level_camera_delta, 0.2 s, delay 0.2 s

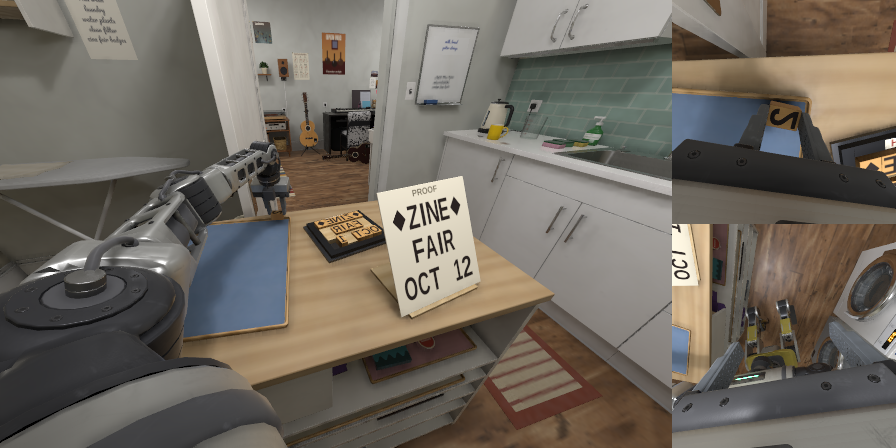R 299 -15 -21, 0 100 0, 71 0 -71, 110. L -202 364 678, 0 98 21, 100 0 1, 39. Base. Head 45 32. Camera 414, 0 52 85, 100 0 0

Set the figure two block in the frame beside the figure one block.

R500500500 L558472454499537500494 E500500
